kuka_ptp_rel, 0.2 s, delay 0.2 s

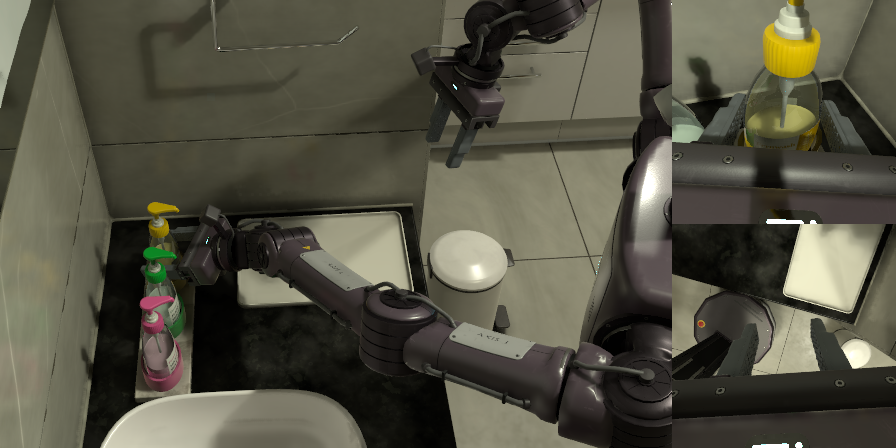R joints 157 46 -114 122 -74 44 125, 390 -136 1140, 19 18 -97, 69 -72 0, 50. L joints 81 -6 -116 36 -18 -39 -52, 823 -5 881, 94 7 -34, 7 -100 -1, 72. Torso joints 657. Base. Camera 225 827 2014, 22 -64 -73, -94 -33 0

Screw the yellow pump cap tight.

L: PTP_REL {A1 1.43, A2 2.69, A3 0.39, A4 6.55, A5 -1.10, A6 -3.37, A7 1.30}
